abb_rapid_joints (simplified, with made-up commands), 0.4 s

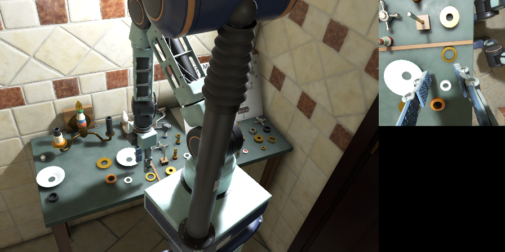R joints -1 43 -3 133 29 4 65, 358 -7 79, 0 0 -100, -100 8 0, 49. Torso joints 422. Base. Camera -355 473 1049, 53 -52 -67, -64 -76 9
MoveAbsJ [-1.3,43.3,-2.6,133.3,29.3,3.6,64.6], v10, fine, tool0;
g_MoveTo 49.3;
Set_torso [422.5];
Set_base [0.0,0.0,0.0];

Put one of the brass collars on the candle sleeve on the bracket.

MoveAbsJ [6.1,45.0,1.2,136.4,29.9,-1.5,64.0], v100, fine, tool0;
Set_base [0.0,0.2,0.0];
